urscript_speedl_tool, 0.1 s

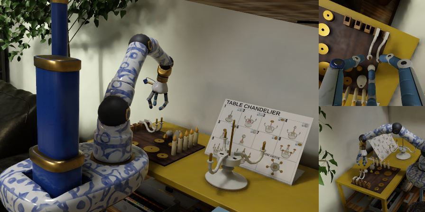R 9 407 1604, -16 97 18, 78 1 63, 42, tips 0 -29 146, 25 15 146, -25 14 146. Base. Camera 582, 2 25 97, 100 -7 0

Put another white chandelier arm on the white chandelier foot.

speedl(in_tool([0.183, 0.003, 0.147, 0.09, 0.04, -0.38]), a=5)
rq_move(181)
set_thumb([0.000, 0.000, 0.000])
set_index([0.000, 0.000, 0.000])
set_middle([0.000, 0.000, 0.000])
set_base([0.000, 0.000, 0.00])
